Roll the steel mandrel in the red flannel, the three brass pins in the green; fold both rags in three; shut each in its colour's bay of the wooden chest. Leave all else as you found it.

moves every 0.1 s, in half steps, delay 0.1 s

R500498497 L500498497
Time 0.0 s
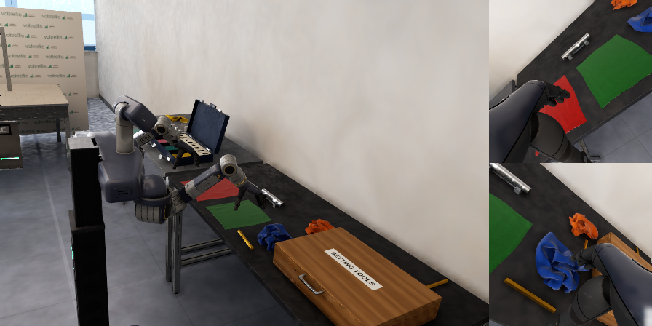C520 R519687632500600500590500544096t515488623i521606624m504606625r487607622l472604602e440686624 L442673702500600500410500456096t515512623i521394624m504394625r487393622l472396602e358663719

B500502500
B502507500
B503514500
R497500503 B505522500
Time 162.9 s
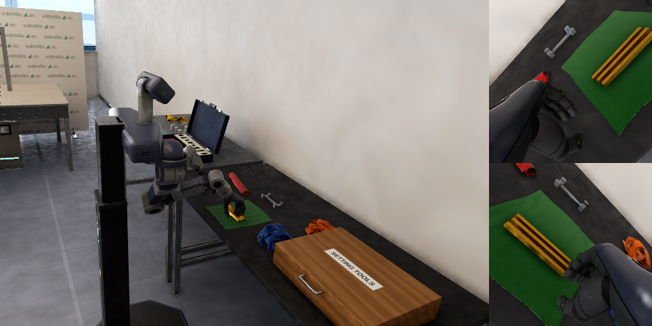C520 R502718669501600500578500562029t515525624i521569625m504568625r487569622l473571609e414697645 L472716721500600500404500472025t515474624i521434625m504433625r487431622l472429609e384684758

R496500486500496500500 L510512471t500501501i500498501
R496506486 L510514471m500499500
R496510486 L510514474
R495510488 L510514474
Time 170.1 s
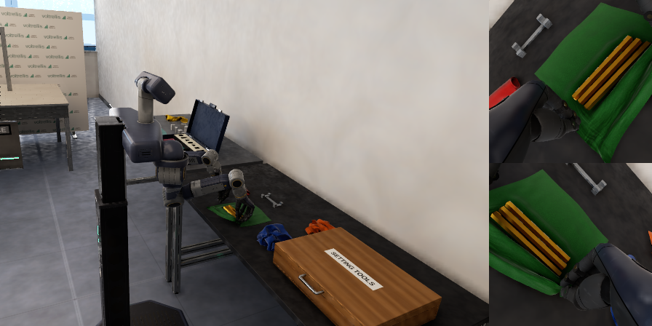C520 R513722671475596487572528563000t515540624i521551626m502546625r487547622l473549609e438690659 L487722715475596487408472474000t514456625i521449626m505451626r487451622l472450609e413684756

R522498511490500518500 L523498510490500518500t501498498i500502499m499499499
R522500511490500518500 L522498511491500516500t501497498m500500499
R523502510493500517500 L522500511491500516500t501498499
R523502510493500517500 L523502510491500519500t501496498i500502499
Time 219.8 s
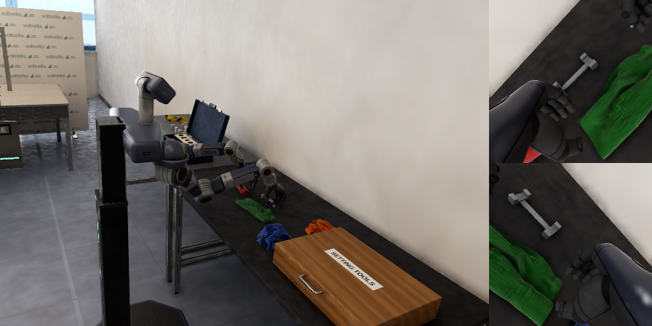C520 R551710691493600495574509567040t515519624i521574625m504575625r487575622l472577610e467684657 L521710733492600496405491469040t515481624i521426625m504426625r487425622l473424609e428674756

R501498499
hold
hold
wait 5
R501504501t500505500i500495500m500495500r500495500l500496500 L500506500t500499500i500502500m500501500r500502500l500501500
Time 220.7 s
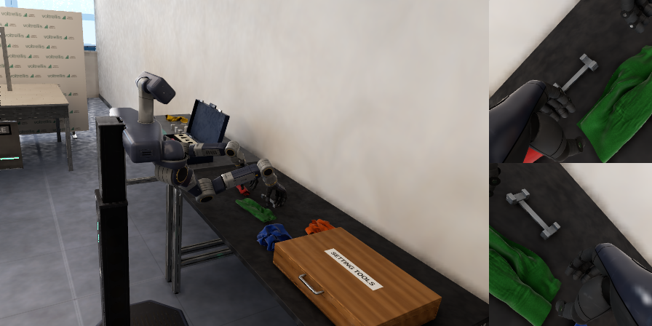C520 R552710691493600495574508567040t515519624i521574625m504575625r487575622l472577610e468684657 L522710733493600496405492469040t515481624i521426625m504426625r487425622l473424609e429674756

R506512505501502499500 L503512500501500499500
R512520508504504496500t500505500m500495500r500495500l500496500 L504520501504500496500r500501500
R515524510505504494500t500502500i500499500m500499500r500496500l500496500 L507526501505500494500
R512528511504506496500t501508498i500496499m500498499 L506528500502500494500
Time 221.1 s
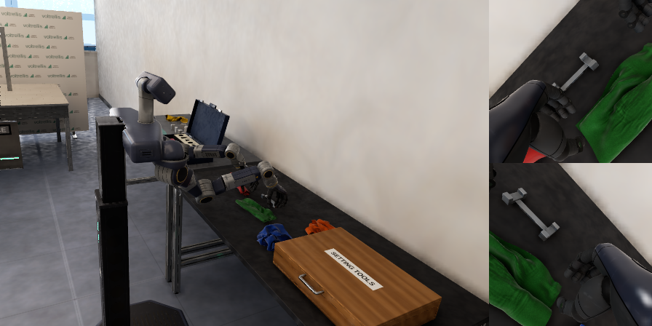C520 R554714693495600497575505566030t515524624i521569625m504569625r487569622l472572610e468685656 L523715734495600498405495469038t515480624i521427625m504427625r487427622l472424609e428676755

R509530508502506494500t500503500i500498500m500497500 L504528498502500494500
R506530502504504493500t501508498i500496499 L500528500502498494500
R501528501505504494500t501515496i500492498m500496499 L499530499504498496500
R500530500t500502500i500499500m500499500 L500530497503500497500
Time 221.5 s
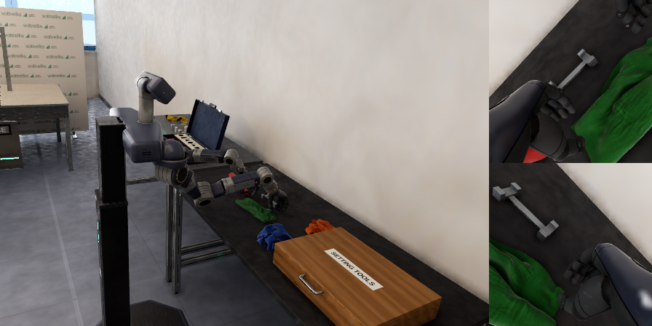C520 R556721695499600500578501563017t516533623i521564624m504566625r487568622l472570610e466689655 L524721734499600500405499468038t515480624i521428625m504427625r487426622l472424609e426680754

R499532499t499494502i500502501m500501500 L500528497e496508496
R498528496i500505502 L499524499e499504499
R499518499 L499516499
R499508499 L499508499
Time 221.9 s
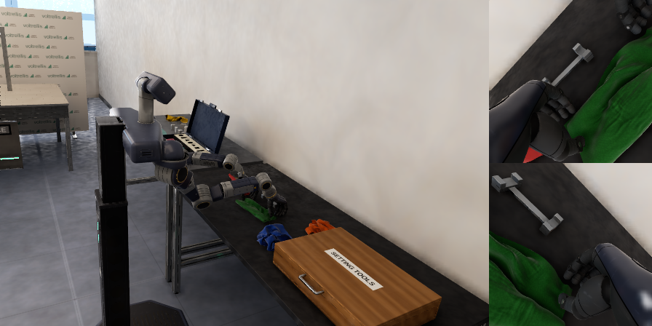C520 R556727695499600500578500563024t515528624i521567626m504567625r487568622l472570610e465690653 L524727734499600500405499468038t515480624i521428625m504427625r487426622l472424609e425682753

hold
hold
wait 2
Rt500506500i500494500m500496500r500495500l500494500 Lt500495500i500504500m500505500r500505500l500505500
hold
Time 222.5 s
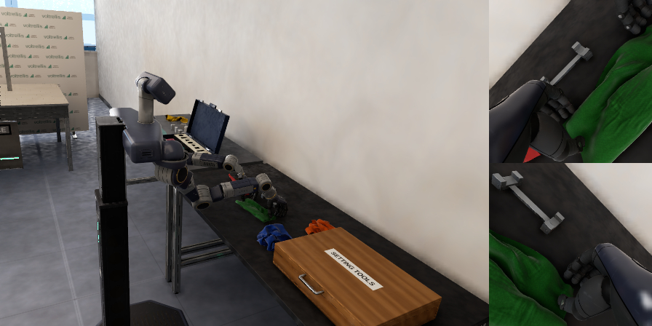C520 R556728695499600500578500563023t515528625i521566626m504567625r487567622l472569610e465691653 L524727734499600500405499468036t515479624i521428625m504428625r487427622l472425609e425682753

Rt500506500i500494500m500496501r500495500l501494500 Lt500495500i500505500m500505500r500505500l500505500
Rt500505500i500494500m500496501r500495500l501494500 Lt500495500i500504500m500505500r500505500l500505500
Rt500505500i500494500m500495500r500495500l500494500 Lt500496500i500504500m500505500r500505500l500505500
Rt500505500i500493500m500494500r500495500l500494500 Lt500495500i500505500m500505500r500505500l500505500
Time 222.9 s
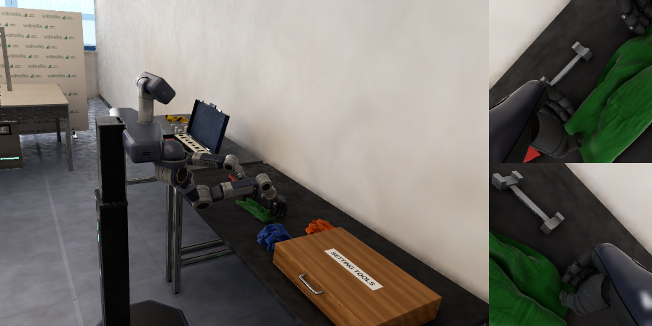C520 R556728695499600500578500563011t515535625i521559626m504562626r487561622l473562610e465691653 L524727734499600500405499468025t515473624i521433625m504434626r487433622l472431609e425682753

Rt500505500i500493500m500494500r500495500l500494500 Lt500495500i500505500m500506500r500506500l500505500
Rt500505500i500493499m500494500r500495500l500494500 Li500505500m500506500r500506500l500505500
Rt500505499i500493498m500494499r500495500l500494499 Lt500495500i500505500m500506500r500506500l500505500
Rt500506499m500494499r500495500l500494499 Lt500495500i500505500m500506500r500506500l500505500
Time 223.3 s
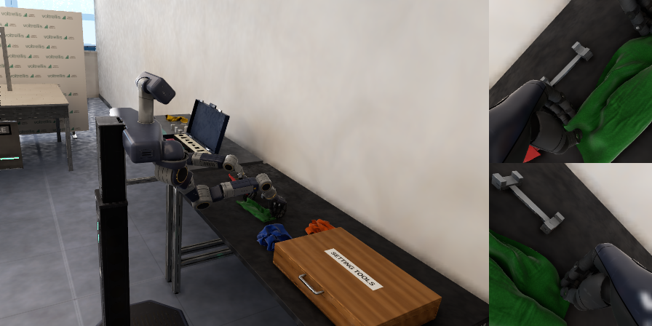C520 R556728695499600500578500563000t515540625i521551626m504554626r487554622l472553610e465691653 L524727734499600500405499468012t515468625i521440625m504441626r487441622l472438609e425682753

Rt500506500i500496499m500494500r500495500 Lt500495500i500505500m500506500r500506500l500505500
Rm500495500r500494500 Lt500495500i500505500m500506500r500506500l500506500
Rt501506499m500496500 Lt500495500i500505500m500506500r500506500l501506500
Rt501512496i499492497m500496498 Lt500494500i500506500m500506500r500506500l501506500
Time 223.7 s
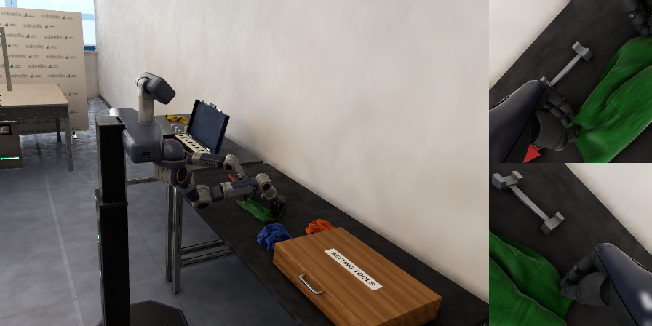C520 R556728695499600500578500563000t514541626i522551626m504549626r487548622l472549609e465691653 L524727734499600500405499468001t515462625i521445626m504448626r487448622l472445609e425682753

Rt502519493i498489495m500494497 Lt500494499i500506499m500505499l501506500
Rt503524491i498486494m500493496 Lt500492499i500507498l500504500
Lt500493498i500505498
Rm501494497 Lt501486495i499508497m501505497
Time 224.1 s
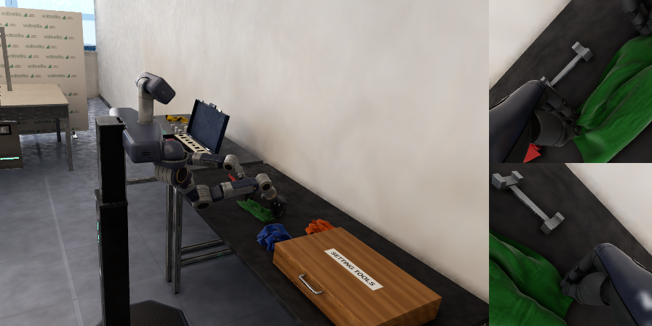C520 R556728695499600500578500563000t514545625i521551626m503548625r487547622l472549609e465691653 L524727734499600500405499468000t515462626i522447626m503450626r487452622l472451609e425682753

Lt501479492i498512496m501507497
Lt502477491i498513495m501508496
Li499514495
hold
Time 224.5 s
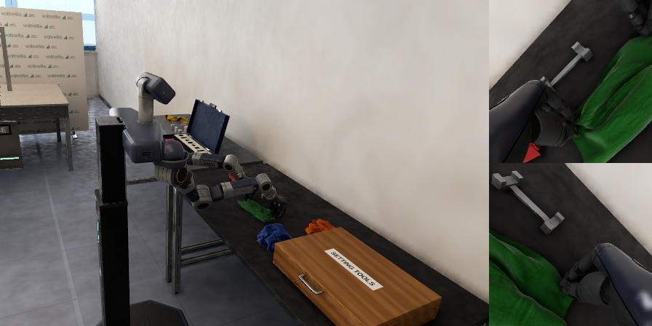C520 R556728695499600500578500563000t514546625i522551626m503548626r487547622l472549609e465691653 L524727734499600500405499468000t515461625i521447626m503452626r487453622l472451609e425682753

hold
hold
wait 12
R497490497500500497500 L496490496503500497500
R496480496501500496500 L494482495502500494500
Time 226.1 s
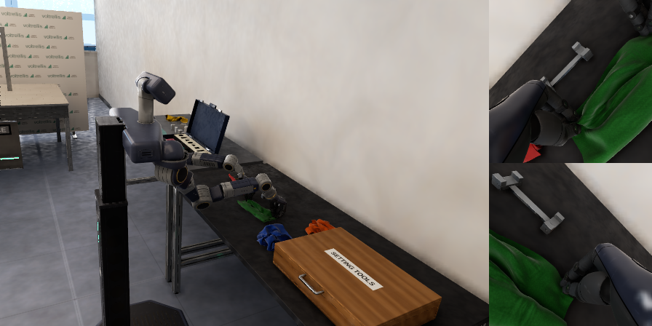C520 R556727695500600500578500563000t514546625i522552626m503548626r487547622l472549609e465691653 L524726734500600501405500468000t516460625i523448626m503453626r487453622l472451609e425682753

R493476496501502496500 L494480495
R493478496501502496500t503520492 L494480495503500497500
R494480495504500496500e493498505 L495480493504500496500
R494480495503500497500t501498500i499499500m501503500r500504500l500503500 L495480493502500494500
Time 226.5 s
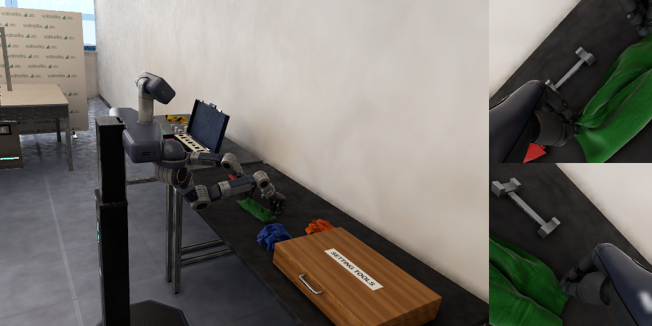C520 R555722694504600502578496562000t514546625i522552626m503548626r487547622l472549609e462691653 L523722733504600502405504468000t516460625i523448626m503453626r487453622l472451609e423682754

R496486496500500497500l501504500
hold
Ri500498499
Rt501502499i500498499
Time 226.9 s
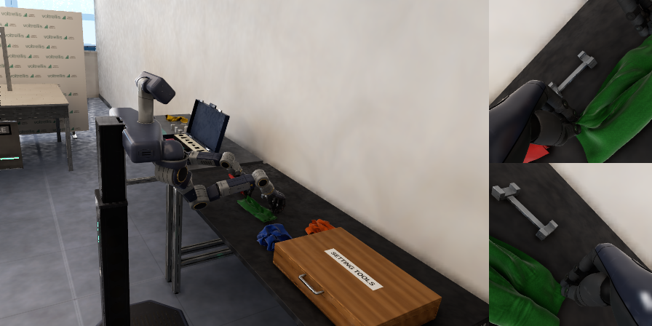C520 R555721694505600502578495562000t514542625i521551626m504551626r487550622l473553609e462691654 L523721733505600503405506468000t516460625i523448626m503453626r487453622l472451609e423682754

hold
hold
Rt502504499m500499500
Rm500499499
hold
Rt501504498i501501500
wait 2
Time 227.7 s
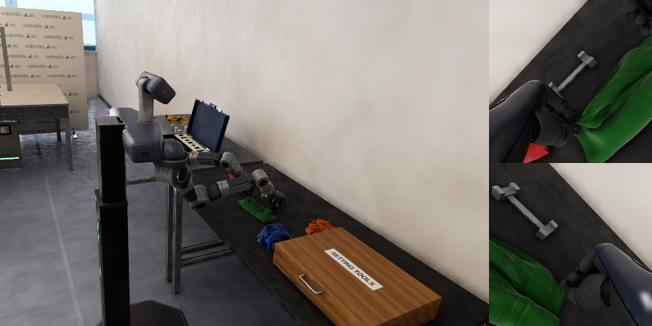C520 R555721694505600502578495562000t513540625i521549625m504550625r487550622l473553609e462691654 L523721733505600503405506468000t516460625i523448626m503453626r487453622l472451609e423682754

hold
Rt501505499
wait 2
Rt501504499i500502500
hold
R497500497500502503500t501501499i501507502m500502500r500503500l499502501
R493502493499508504500t501493500i501512502m500507501r500510500l499508501
R492502491499510504500t501486500i501518501m500511501r500516501l499515501
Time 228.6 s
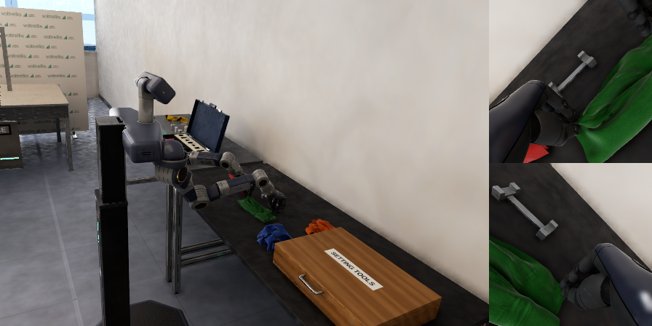C520 R554721694503600502579496561000t513540624i522550626m504551625r487552622l472554609e462691654 L523721733505600503405506468000t516460625i523448626m503453626r487453622l472451609e423682754

R493504493498510506500t501485500i500516500m500514500r500511500l500511500
R494504495498508506500i499512499m500512500r500508500
R496506496499508504500i499506499r500504499l501505499
R497508497t500499500
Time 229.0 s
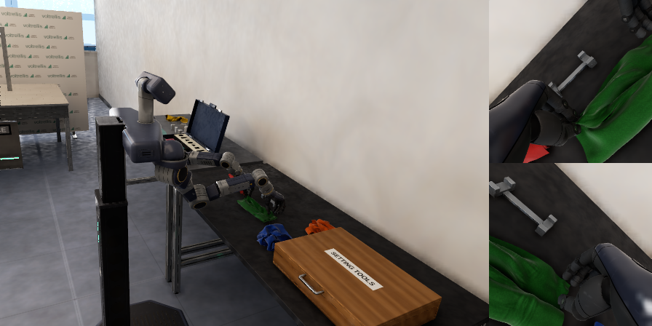C520 R553722693500600500583500555026t515526624i522568626m504566625r487566622l472566610e461691654 L523721733505600503405506468000t516460625i523448626m503453626r487453622l472451609e423682754

R499510499499502501500i500500499
R500512497t500501500r500501500
R500512497
R497516497
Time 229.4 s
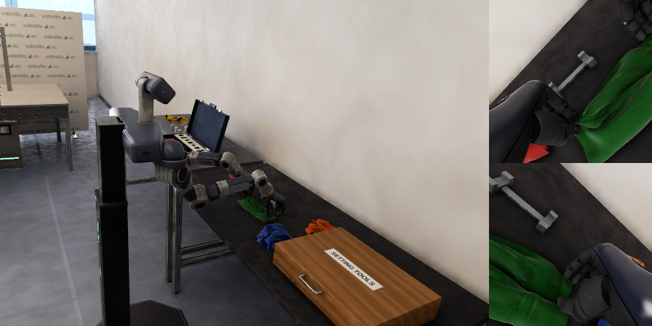C520 R553725693498600499584502554028t515525624i521568625m504568626r487568621l473570609e461692654 L523721733505600503405506468000t516460625i523448626m503453626r487453622l472451609e423682754

R497516497
R499512499
hold
hold
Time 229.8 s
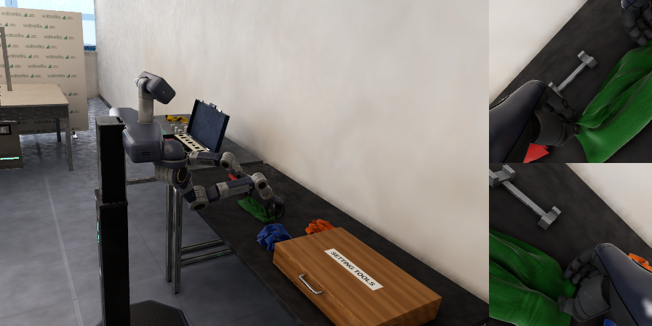C520 R553728693498600499584502554027t515526624i521568625m504568626r487568621l473570609e461692653 L523721733505600503405506468000t516460625i523448626m503453626r487453622l472451609e423682754

hold
R497500497
R497504497
R500506497
R500508497
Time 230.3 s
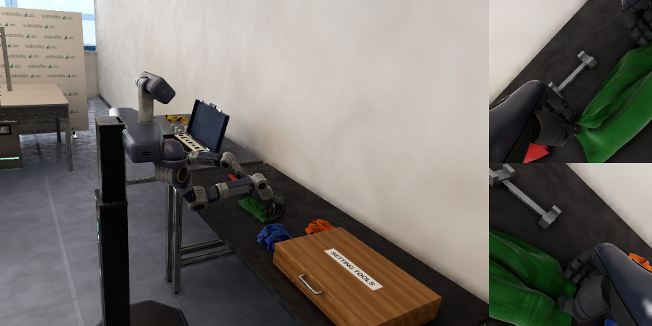C520 R553728693499600500584501553027t515526624i521568625m504568625r487568621l473570609e461693653 L523721733505600503405506468000t516460625i523448626m503453626r487453622l472451609e423682754

R497508497
hold
hold
Rt500505500i500496500m500496500r500495500l500495500
R496508496
